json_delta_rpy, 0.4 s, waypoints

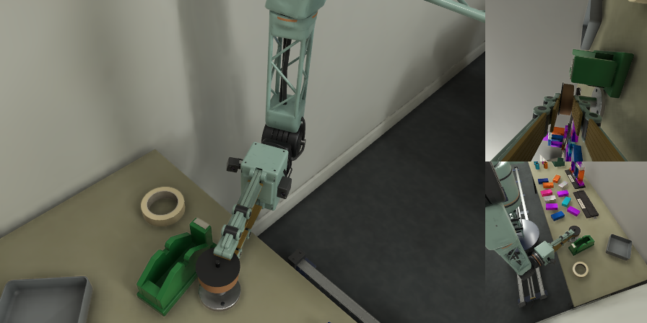R 568 408 78, -42 91 1, 0 1 -100, 26. Camera 241 676 742, 51 -48 -71, -69 -73 0

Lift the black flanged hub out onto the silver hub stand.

{"arm": {"position": {"x": -0.4, "y": -0.1, "z": -14.4}, "rotation": {"roll": 0.2, "pitch": 0.3, "yaw": -0.6}, "grip": 0.12}}
